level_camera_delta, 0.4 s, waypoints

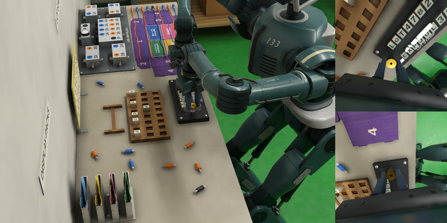R 43 1024 1516, -1 100 0, 98 1 21, 25. L 71 1021 1318, 2 100 -2, 83 -1 56, 27. Base. Camera 1083, -1 62 78, 100 2 0

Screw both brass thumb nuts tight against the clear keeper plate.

R499500500500489500511 L500501501500490500515 B500500500
